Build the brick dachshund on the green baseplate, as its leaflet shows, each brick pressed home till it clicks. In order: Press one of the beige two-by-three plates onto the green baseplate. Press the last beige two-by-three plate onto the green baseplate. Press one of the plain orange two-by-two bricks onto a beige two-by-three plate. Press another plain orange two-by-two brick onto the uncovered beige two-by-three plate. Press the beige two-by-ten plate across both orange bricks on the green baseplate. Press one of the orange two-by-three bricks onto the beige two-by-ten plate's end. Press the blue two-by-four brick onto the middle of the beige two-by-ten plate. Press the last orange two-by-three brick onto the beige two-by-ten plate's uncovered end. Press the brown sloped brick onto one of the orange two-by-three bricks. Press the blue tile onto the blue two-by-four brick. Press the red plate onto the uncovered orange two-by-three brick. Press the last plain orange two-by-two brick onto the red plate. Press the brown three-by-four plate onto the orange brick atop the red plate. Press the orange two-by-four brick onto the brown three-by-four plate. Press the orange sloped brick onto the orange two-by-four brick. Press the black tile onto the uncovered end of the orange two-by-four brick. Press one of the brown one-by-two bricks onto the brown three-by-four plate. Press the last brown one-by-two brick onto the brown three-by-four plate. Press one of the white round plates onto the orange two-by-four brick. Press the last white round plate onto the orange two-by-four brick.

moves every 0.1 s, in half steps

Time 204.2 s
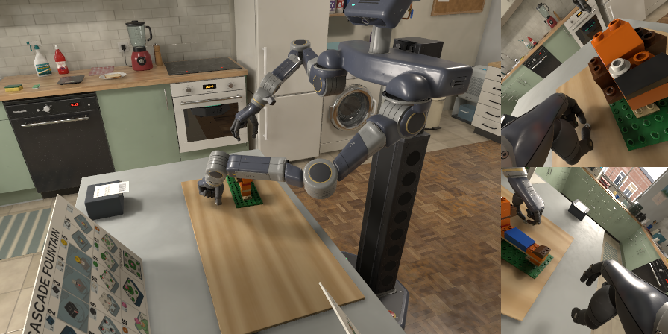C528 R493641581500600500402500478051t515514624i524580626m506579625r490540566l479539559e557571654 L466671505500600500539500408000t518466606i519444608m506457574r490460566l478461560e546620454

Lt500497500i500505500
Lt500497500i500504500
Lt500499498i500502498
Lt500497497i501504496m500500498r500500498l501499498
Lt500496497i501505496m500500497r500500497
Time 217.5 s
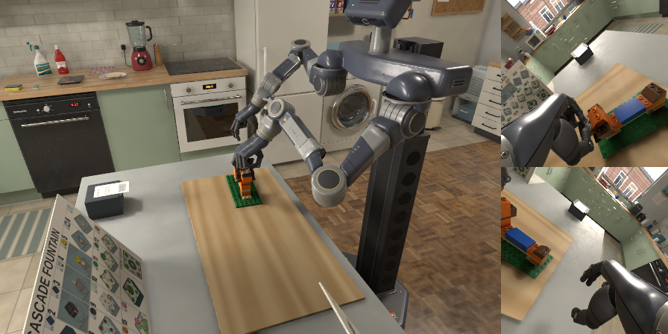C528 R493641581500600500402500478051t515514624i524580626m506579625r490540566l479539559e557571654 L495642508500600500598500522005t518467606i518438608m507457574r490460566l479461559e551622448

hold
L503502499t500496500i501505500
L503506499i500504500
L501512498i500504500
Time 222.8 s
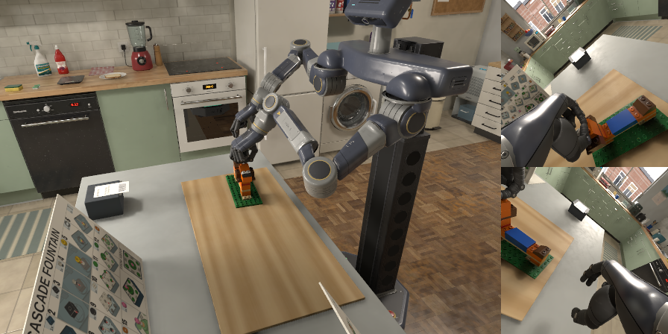C528 R493641581500600500402500478051t515514624i524580626m506579625r490540566l479539559e557571654 L491639515500600501598500522000t518459606i520448607m507455563r490457556l478459551e546619454

Li500504498
L503496499t500503503i499496503m500501502r500501502l501500501
L504492497t498517508i497480508m500502507r500502506l501502506
L510484485t497528509i496471508m500501507r500502505l501502505
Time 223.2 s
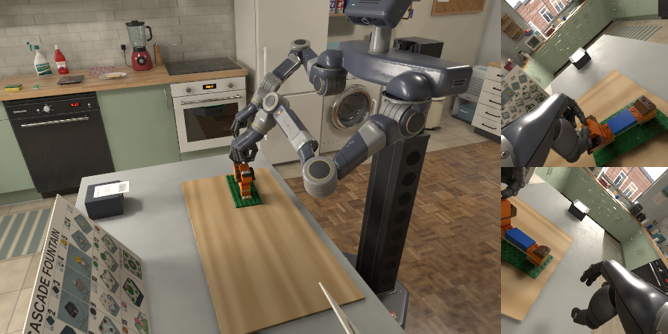C528 R493641581500600500402500478051t515514624i524580626m506579625r490540566l479539559e557571654 L491639515500600501598500522000t517463609i518442611m507456566r490458558l478459553e546619454

L518476466t496526506i497473505m500500506r500502507l501502507
L529474441t498516502i498485502m499500506r500501505
L541478417t499508501r500501503l500500503e541506438
L550480400t500503500r500500502e557508426
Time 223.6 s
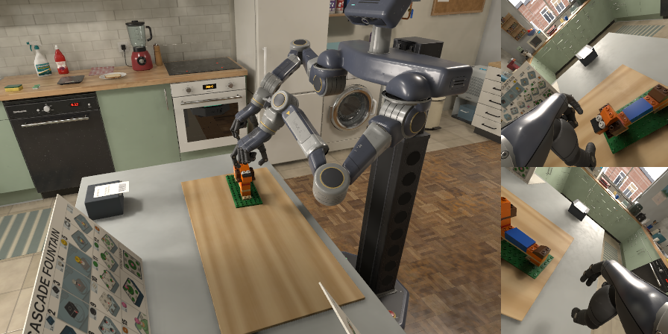C528 R493641581500600500402500478051t515514624i524580626m506579625r490540566l479539559e557571654 L497634503500600501598500522038t514489615i515416616m506457574r490460565l479461559e551619445

L555478391t501501500r500500501e568512425
L556476387t501500500e578504423
L555476386498500499500e588488417
L555476386e600472417
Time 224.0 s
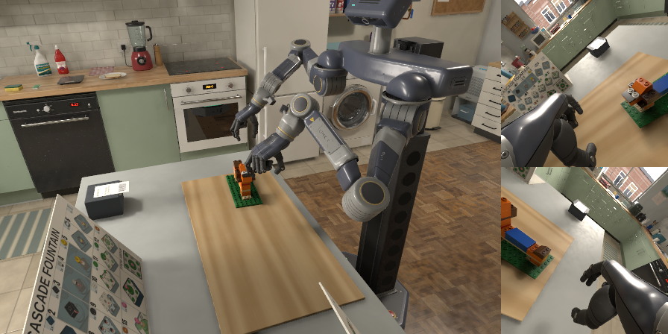C528 R493641581500600500402500478051t515514624i524580626m506579625r490540566l479539559e557571654 L510628476500600500598500522039t515490616i515416617m506457575r490460566l479461560e569620427

L556476389e609478430
L553478394e605496453
L549480402e593508472
L541484417e575512485
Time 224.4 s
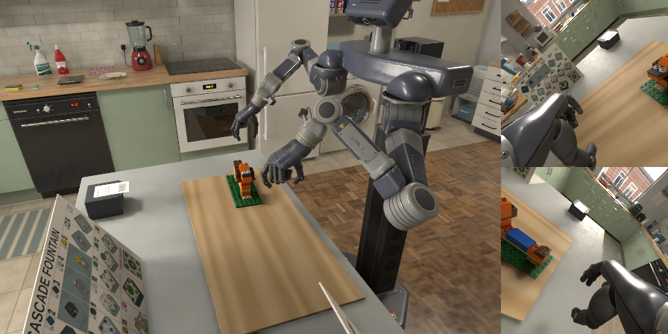C528 R493641581500600500402500478051t515514624i524580626m506579625r490540566l479539559e557571654 L521624453500600500598500522039t515490616i515416617m506457575r490460566l479461560e592618416

L532488433e561510491
L522496453
L515502472
L506504488
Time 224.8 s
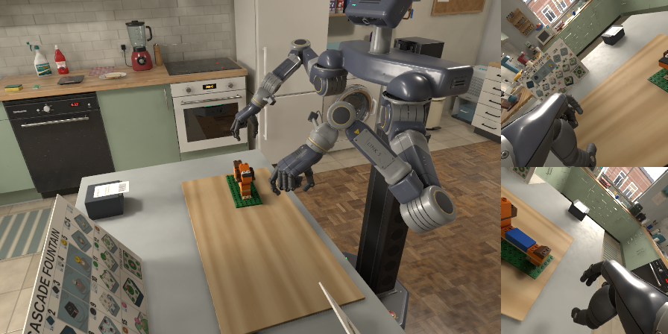C528 R493641581500600500402500478051t515514624i524580626m506579625r490540566l479539559e557571654 L525623444500600500598500522039t515490616i515416617m506457575r490460566l479461560e602620415

L504502497
hold
hold
L502498501
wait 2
L501498503
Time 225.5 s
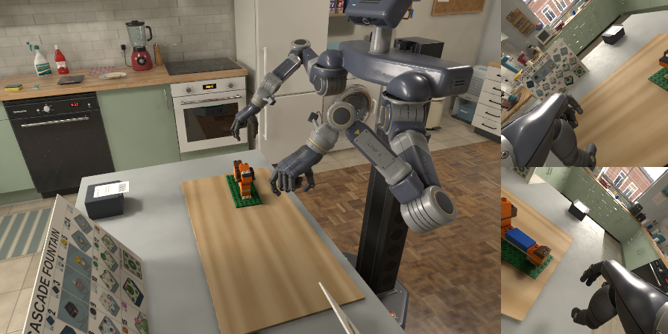C528 R493641581500600500402500478051t515514624i524580626m506579625r490540566l479539559e557571654 L525624444500600500598500522039t515490616i515416617m506457575r490460566l479461560e602620415

hold
hold
hold
hold
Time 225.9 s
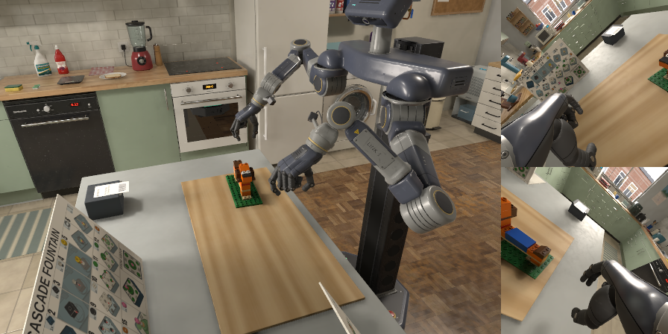C528 R493641581500600500402500478051t515514624i524580626m506579625r490540566l479539559e557571654 L525623444500600500598500522039t515490616i515416617m506457575r490460566l479461560e602620415

hold
hold
hold
hold
